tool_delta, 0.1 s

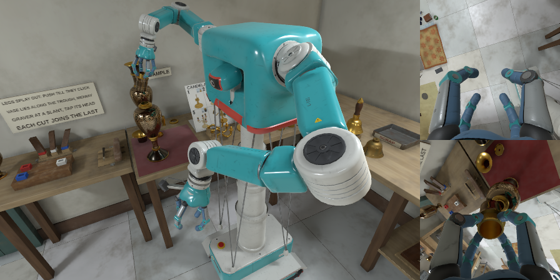R -337 282 1073, -35 94 -3, 51 17 -84, 37, tips 0 -24 122, 26 0 122, 0 26 122, -24 0 122. L -105 531 435, -31 94 -13, -75 -16 64, 56, tips 0 35 123, 34 0 123, 0 -34 123, -34 0 123. Base. Camera 735, -5 53 85, 100 9 0

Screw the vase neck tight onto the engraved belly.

R500502499500500500485t500532479i457501468m501457467r542501467 L500498500500500500501t500500500i500500500m500500500r500500500 B538500500
